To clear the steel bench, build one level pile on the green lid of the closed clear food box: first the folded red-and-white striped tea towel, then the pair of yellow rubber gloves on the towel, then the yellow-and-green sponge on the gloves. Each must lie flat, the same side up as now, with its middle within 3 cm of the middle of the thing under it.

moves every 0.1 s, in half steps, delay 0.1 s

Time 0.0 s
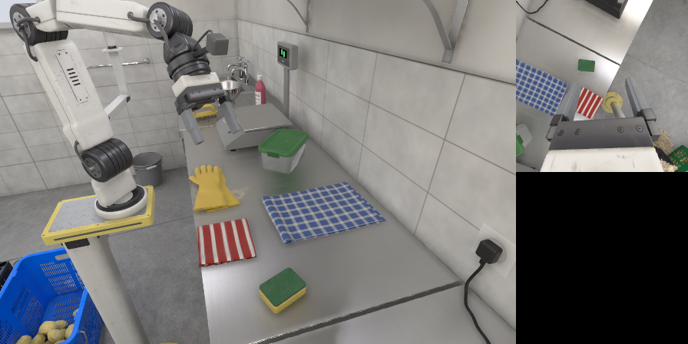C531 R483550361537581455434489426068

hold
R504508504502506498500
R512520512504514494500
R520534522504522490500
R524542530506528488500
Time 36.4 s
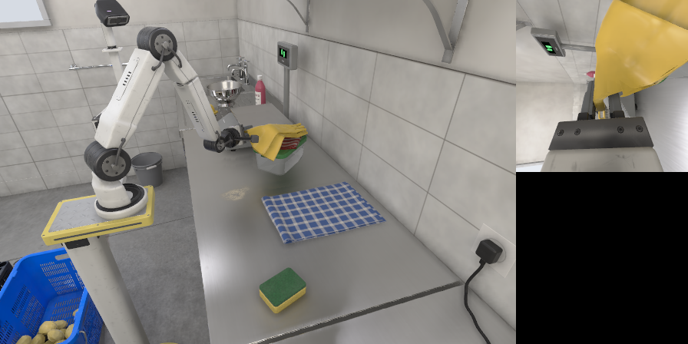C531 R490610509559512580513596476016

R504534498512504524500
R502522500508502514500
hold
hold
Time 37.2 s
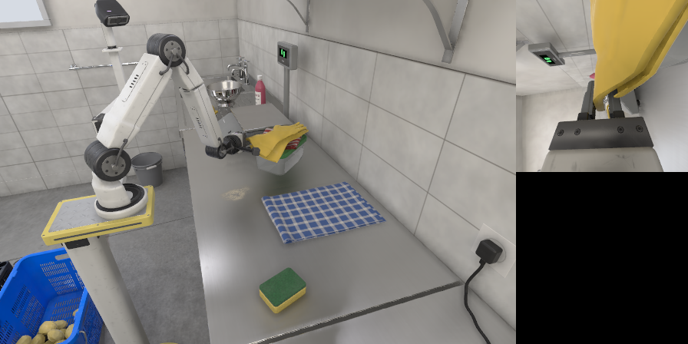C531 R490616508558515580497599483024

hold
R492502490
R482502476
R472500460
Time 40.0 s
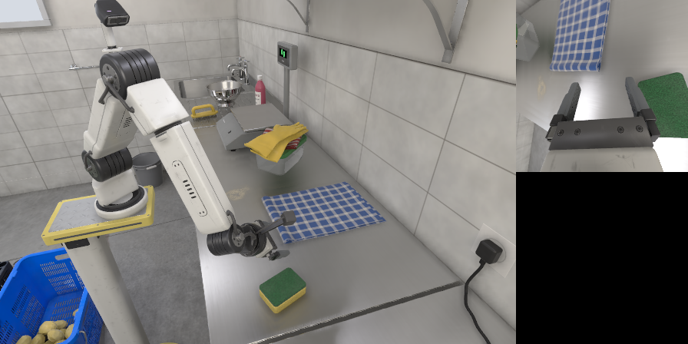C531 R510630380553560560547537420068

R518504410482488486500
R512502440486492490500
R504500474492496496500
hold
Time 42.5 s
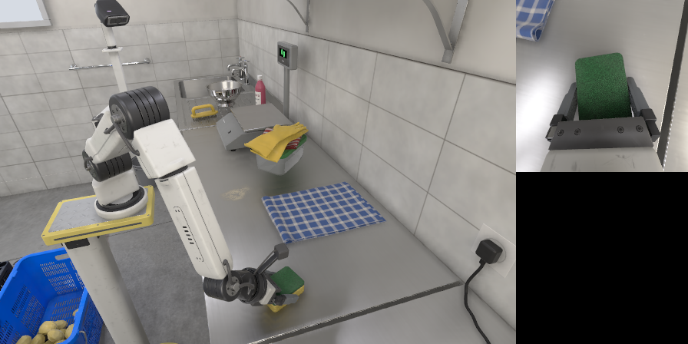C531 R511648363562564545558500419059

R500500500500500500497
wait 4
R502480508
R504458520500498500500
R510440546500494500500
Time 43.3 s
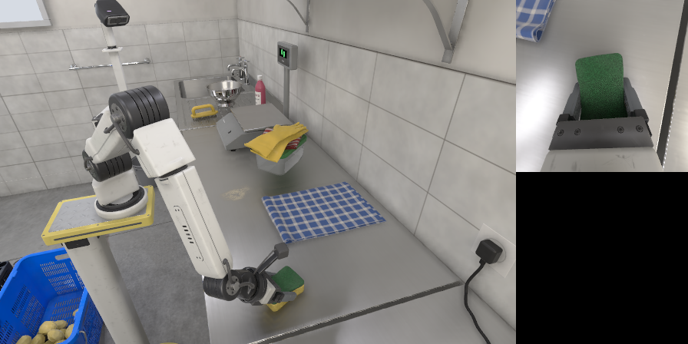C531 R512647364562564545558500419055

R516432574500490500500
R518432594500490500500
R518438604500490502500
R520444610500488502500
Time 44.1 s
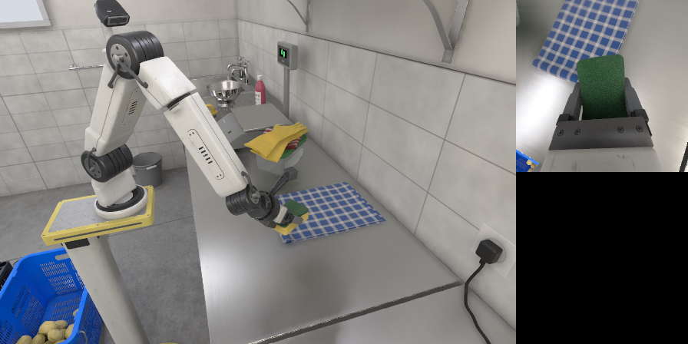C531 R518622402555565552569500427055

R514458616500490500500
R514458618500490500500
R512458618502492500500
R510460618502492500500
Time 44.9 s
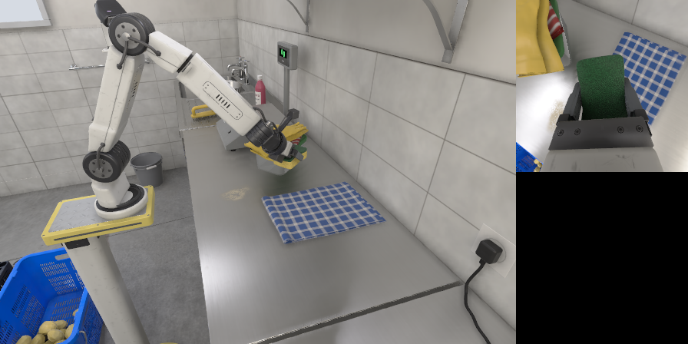C531 R523605452548565559577500437055

R502474622502494498500
R498480624500494500500
R496488624500494500500
R492500624500494500500
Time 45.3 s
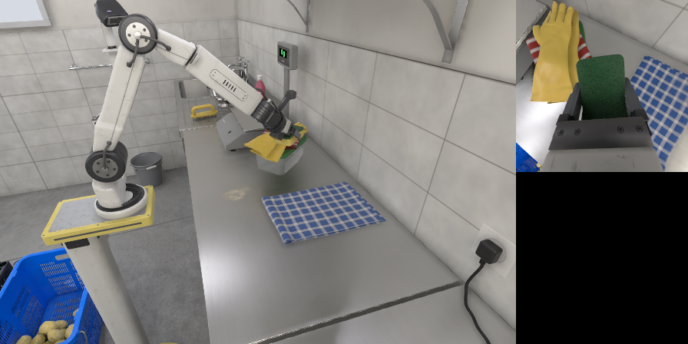C531 R524600478546564562580500440055

R490514622500494500500
R486524620500494500500
R484528616500494500500
R484528602
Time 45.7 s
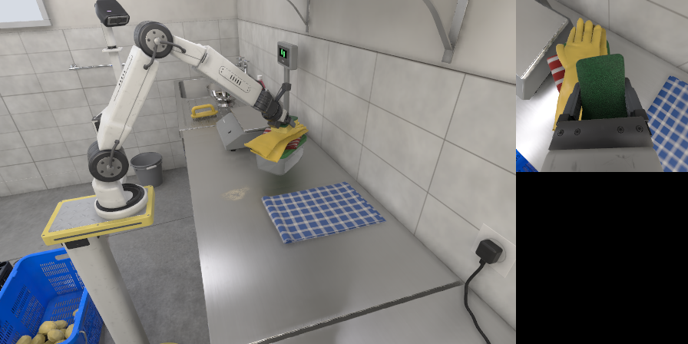C531 R521602504543564563583500444055

R486524580500496500500
R492514544
R498504514
hold
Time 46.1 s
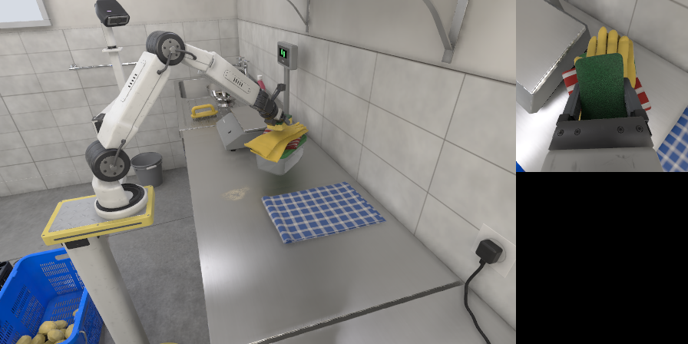C531 R519607521541564564584500446055

hold
hold
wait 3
R500522498
R500542498
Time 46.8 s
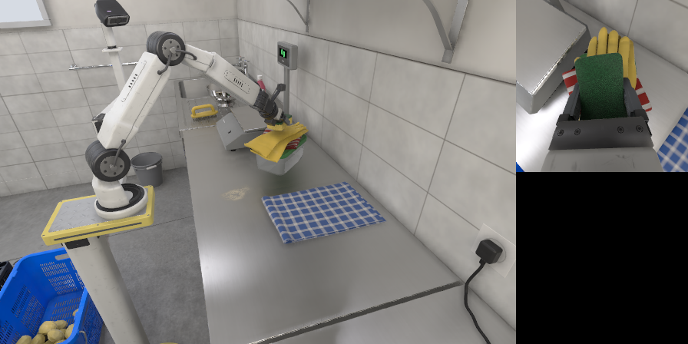C531 R519607521541564565584500446055

R502544500
R502532500500500500513
R500518500
hold
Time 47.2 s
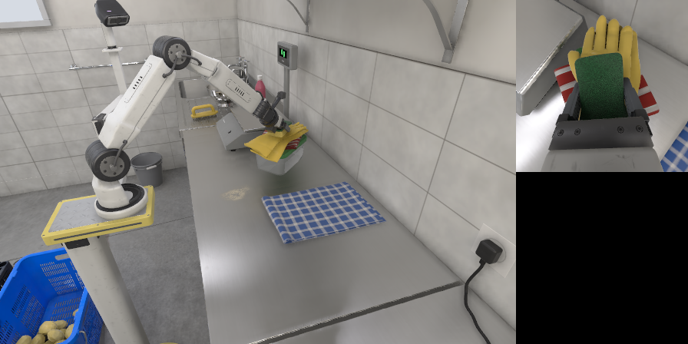C531 R519614521541564565584500446066

hold
hold
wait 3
R500500502
hold
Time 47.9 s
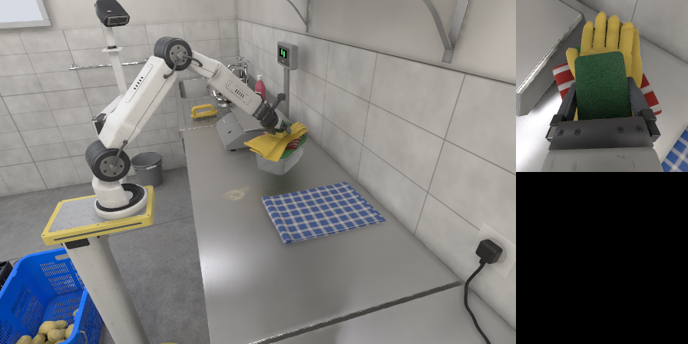C531 R519615521541564565584500446068

hold
hold
R496484496
R494466490
R486450476
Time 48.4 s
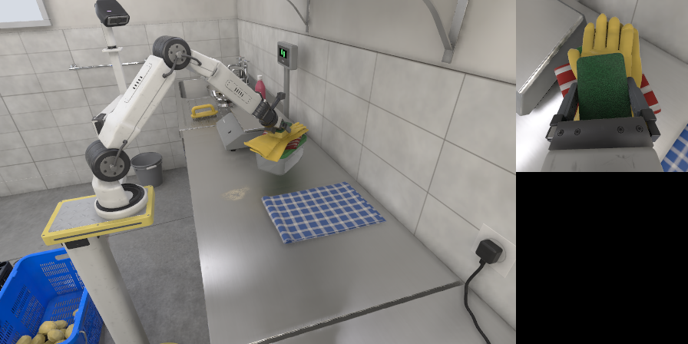C531 R518613521541564565584500446068

R476440462
R464434444
R456436434
R458444436
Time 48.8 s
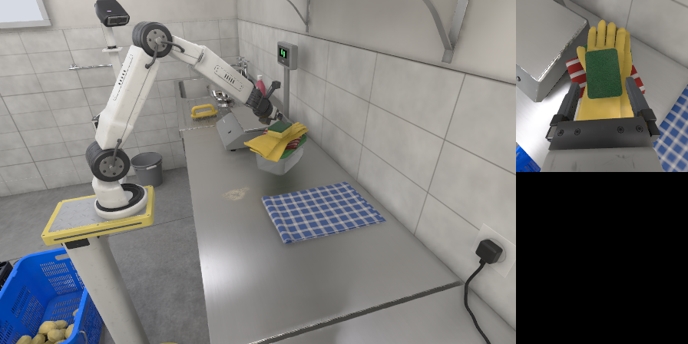C531 R512600511541564565584500446068

R466458448
R480476470
hold
hold
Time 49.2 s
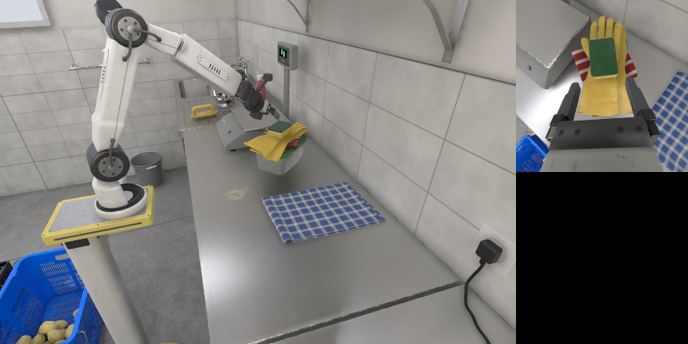C531 R506593502541564565584500446068

hold
hold
hold
R500500500
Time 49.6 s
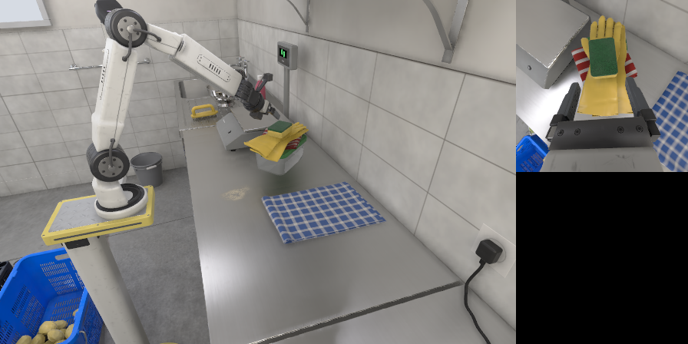C531 R507593502541564565584500446068

hold
hold
hold
hold
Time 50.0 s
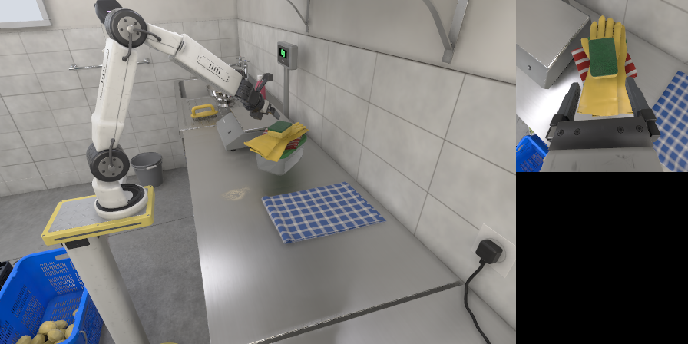C531 R507593502541564565584500446068

done
